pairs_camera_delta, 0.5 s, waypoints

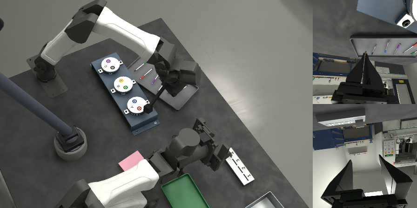R 187 124 1333, 79 -29 53, -57 -66 48, 75. L 61 -37 1521, 33 16 93, -61 -71 34, 4. Camera 1306, 5 -54 -84

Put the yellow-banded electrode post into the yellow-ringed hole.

L: position x=-25 y=-20 z=-27 rotation rx=+10.4 ry=+4.6 rz=+20.3 grip=-4
